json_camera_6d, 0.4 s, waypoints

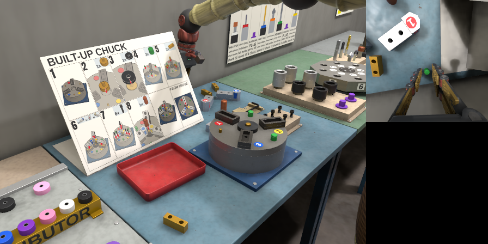R -18 -101 1212, -16 90 42, -73 18 -66, 30. Camera 507, 1 -88 -47
{"arm": {"position": [-0.018, -0.101, 1.212], "rotation": [0.663, 0.407, -0.628, -0.732, 0.178, -0.657], "gripper": 0.030}}

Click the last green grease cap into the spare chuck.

{"arm": {"position": [-0.018, -0.101, 1.213], "rotation": [0.663, 0.405, -0.629, -0.733, 0.179, -0.657], "gripper": 0.007}}
